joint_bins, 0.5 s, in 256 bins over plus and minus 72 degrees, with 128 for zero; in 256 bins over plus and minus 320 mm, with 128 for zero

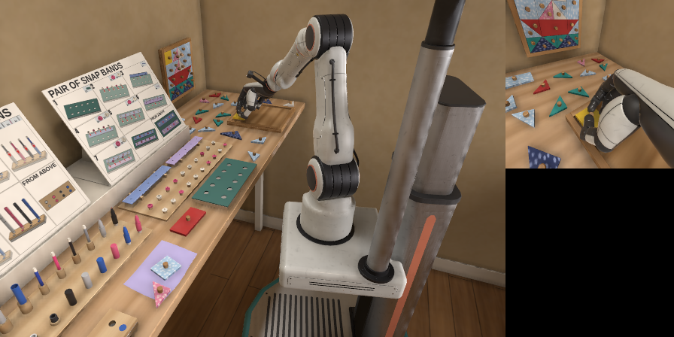R joints 71 15 111 57 31 -54, 401 -542 34, 46 13 -88, 36 -93 5, 0, tips 24 51 154, 26 81 157, 9 62 99, -14 58 88, -31 57 79. Torso joints 390. Base. Camera 179 801 640, 10 -84 -54, -99 -12 0

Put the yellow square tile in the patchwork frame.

127 130 129 133 126 124 0 128 128 128 128 128 128 128 128 128 128 128 128 128 128 128 128 128 128 128
